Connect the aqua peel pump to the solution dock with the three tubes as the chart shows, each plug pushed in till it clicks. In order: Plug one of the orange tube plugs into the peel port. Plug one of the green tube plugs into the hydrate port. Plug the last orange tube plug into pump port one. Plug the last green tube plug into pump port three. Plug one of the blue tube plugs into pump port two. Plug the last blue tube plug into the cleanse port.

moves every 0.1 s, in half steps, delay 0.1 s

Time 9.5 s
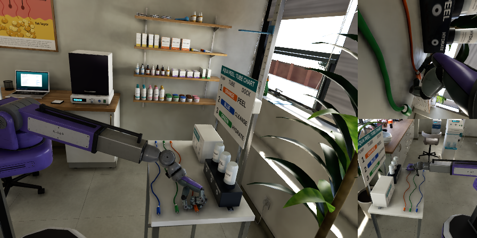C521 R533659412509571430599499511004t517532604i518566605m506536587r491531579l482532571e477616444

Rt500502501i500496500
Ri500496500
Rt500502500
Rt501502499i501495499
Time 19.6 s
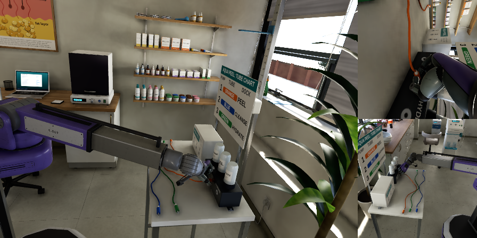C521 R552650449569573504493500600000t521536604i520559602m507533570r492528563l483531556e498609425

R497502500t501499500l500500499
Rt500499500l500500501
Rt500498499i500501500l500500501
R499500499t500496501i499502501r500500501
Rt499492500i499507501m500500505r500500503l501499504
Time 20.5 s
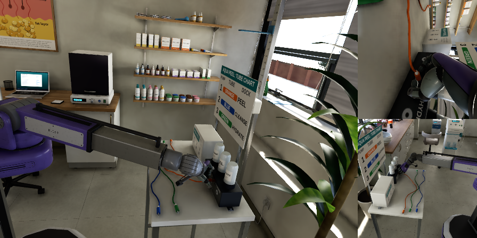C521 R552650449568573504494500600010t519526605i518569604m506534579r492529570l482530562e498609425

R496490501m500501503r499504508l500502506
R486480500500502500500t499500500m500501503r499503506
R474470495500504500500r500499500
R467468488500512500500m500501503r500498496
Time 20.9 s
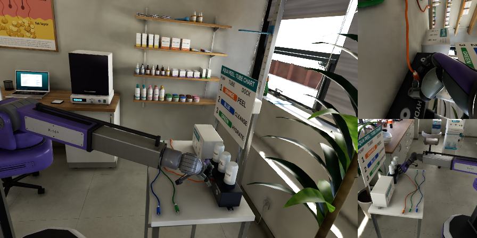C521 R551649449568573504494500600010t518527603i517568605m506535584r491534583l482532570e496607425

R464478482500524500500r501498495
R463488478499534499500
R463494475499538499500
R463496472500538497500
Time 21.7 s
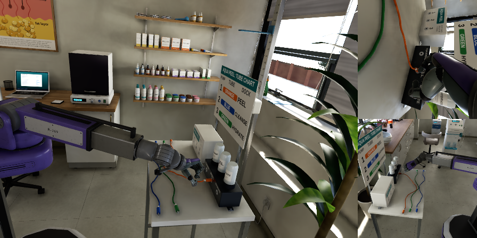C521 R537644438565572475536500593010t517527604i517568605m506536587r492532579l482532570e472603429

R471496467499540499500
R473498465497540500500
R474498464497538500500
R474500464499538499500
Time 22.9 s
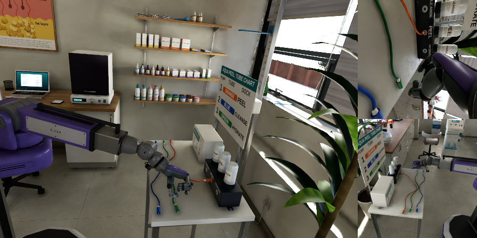C521 R520647416528571436592500540010t517527604i517568605m506536587r492532579l482532570e456606440

R481510479497526500500
R487508485499518501500
R490504490500512500500
R494502494
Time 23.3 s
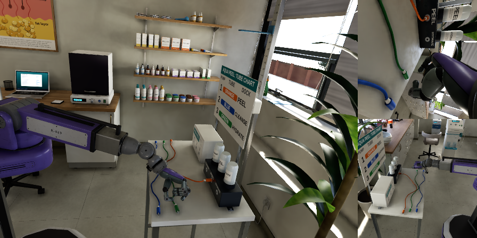C521 R515649411514571431598500519010t517527604i517568605m506536587r492532579l482532570e456608441

R497500497500504500500
R499498499499502501500
hold
hold
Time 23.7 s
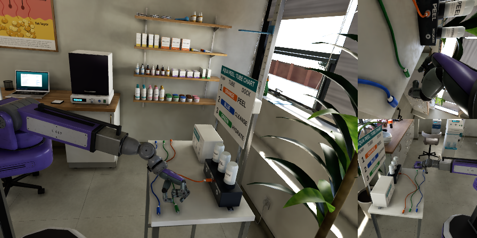C521 R514650410511571430599500516010t517527604i517568605m506536587r492532579l482532570e457608442

hold
R500506500
R501514499500502500500
R504526499
R506534500501504499500
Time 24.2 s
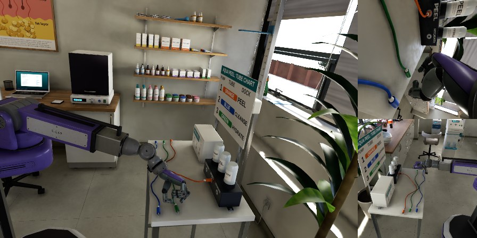C521 R514651410511570430599500515010t517527604i517568605m506536587r492532579l482532570e457609442

R503534500
R500526500
R499518499
R500510500
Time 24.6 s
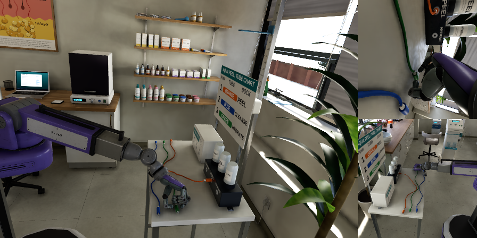C521 R515658410510571430599499514010t517527604i517568605m506536587r492532579l482532570e458615442

R500504500
hold
hold
Rt500503500i500497500
Rt501505500i501496500
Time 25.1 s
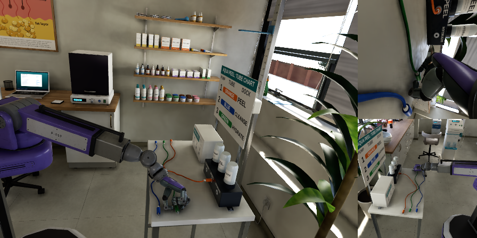C521 R515659410510571430599499514010t517527604i517568605m506536587r492532579l482532570e458616442

hold
Ri501495499
hold
Rt500502500i501495499
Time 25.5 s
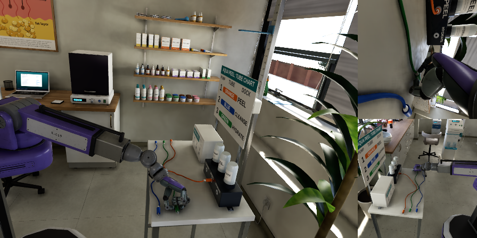C521 R515659410510571430599499514004t517532603i518566605m506536587r492532579l482532570e459616442

hold
Ri500496500
Rt500502501i500496500
hold
Rt500503500i501495499
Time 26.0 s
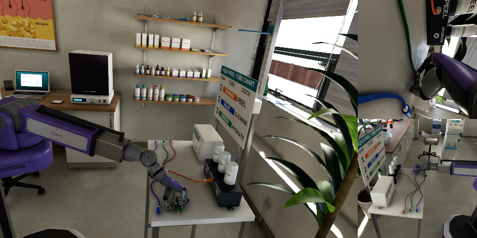C521 R515659410510571430599499514001t517534604i518563605m506536587r492532579l482532570e459616442

hold
Ri500499500
Rt501505496i501493496m500500498r500499497l500500499
Rt502513492i503485491m500498496r500499496l501499497
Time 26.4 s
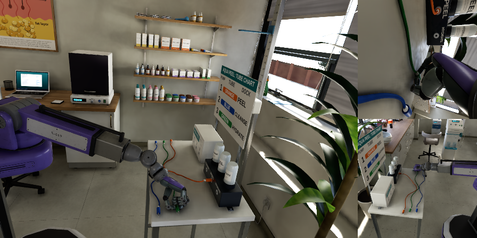C521 R515659410510571430599499514000t517536604i518562605m506536587r492532579l482532570e459616442

Rt503518488i505480486m500498496r500499496l501499496
Ri504482488m500498496r500499496l502499496
Rt503519488i504482488m500498496r500499496l501499496
Ri504482488m500498496r500499496l501499496
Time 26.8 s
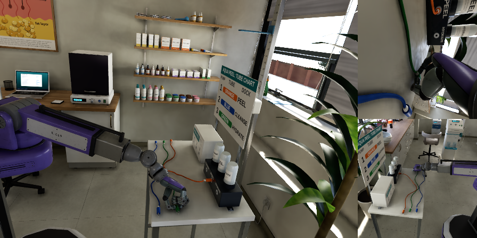C521 R515659410510571430599499514000t517537603i519560603m506534583r492530575l483531566e458616442

Rm500499496r500499496l501499496
Rm500499496r500499496l501500496
Rm500499496r500499496
Rm500499496r500499496l500500498
Rm500499496r500499496l500500498
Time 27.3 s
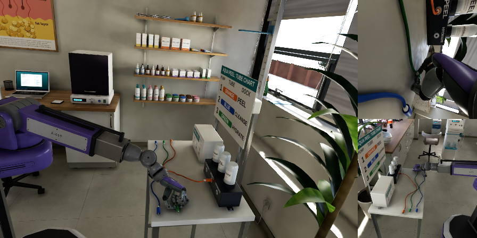C521 R515659410510571430599499514000t517537603i519560603m507532575r492529568l484530559e458616442

hold
Rm500500497r500500497l500501499
R499496499
R499488499
R503476500500496500500t503517488i504483488m500501498r500500497
R506468503500492500500t502513491i503487492l500500499
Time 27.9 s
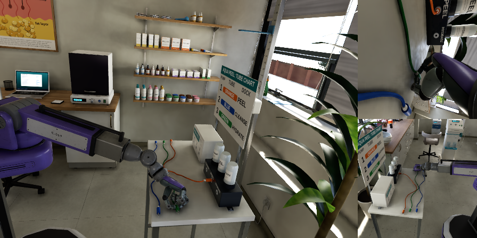C521 R515658410510571430599499514000t518537604i519560604m507531571r492528565l483531557e458615442

R510472507500480500500t501508495i502491496m500500498r500500497
R514480511500468500500m500500499
R517486511500462500500t501509494i502491495l501500501
R520488511500460500500t501512493i502488493m500501500
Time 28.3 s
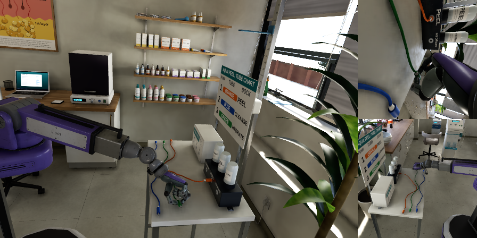C521 R517653411519571432596500527000t518537604i519560604m507532569r492528563l483531555e457611440

R520490511500460500500t502514491i502486491
R521488512501460499500t502516490i502485489m500500501
R520488511503460500500t503518489i501483488
R521490512501458501500t503520487i503482487r499501500
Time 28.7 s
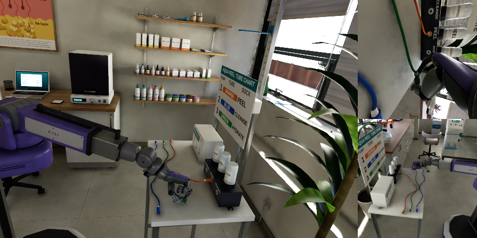C521 R522651414537571440585500552000t517537603i520559604m507532570r492528563l483531556e457609433

R523492511500458500500
R523492511501460499500
R521494512503460500500r500500499
R521496512503458500500
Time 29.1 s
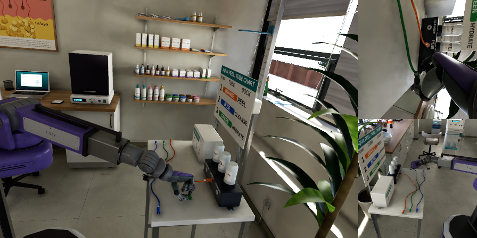C521 R528649417552571453567500574000t517537604i519559604m507532570r492529564l483531556e461607425

R523498514501458499500
R523498514500460500500
R523500514501460501500
R523500514501460501500
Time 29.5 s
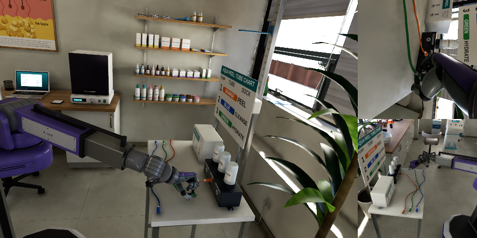C521 R533649420564571470543500590000t517537604i519559604m507532570r492529564l483531556e468607417

R524502512501460501500
R524502512501460501500
R524502512501460501500
R524502512500462500500
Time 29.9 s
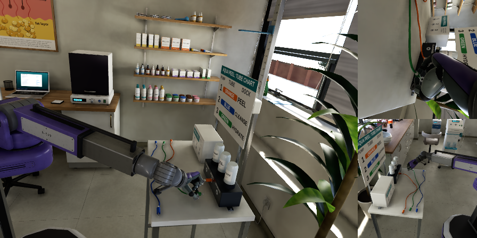C521 R538649424569572489516500599000t517537604i519559604m507532570r492529564l483531556e478608410

R530504512500472500500
R533504509500484500500
R527504507t503516489i503486490
R518502504501498501500t503511493i502490494m500500499r500500498l500500499
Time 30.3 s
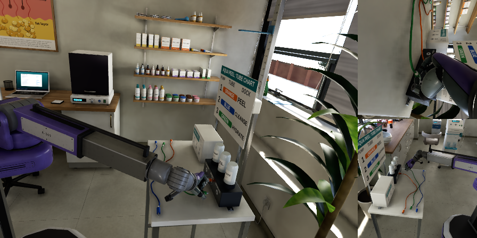C521 R544650426570572503495500600000t517537604i519559604m507532570r492529564l483531556e490609406

R511500503t502508495i501492496
Rl500500501
Rt501509495
hold
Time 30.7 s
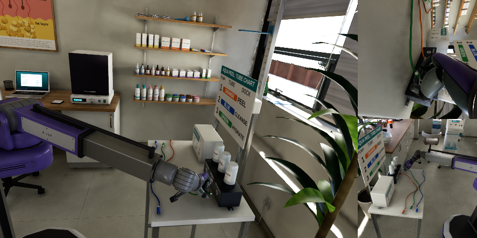C521 R547651427569572504494500600000t519536604i519560604m507532569r492529563l483531555e493609406

hold
hold
hold
hold
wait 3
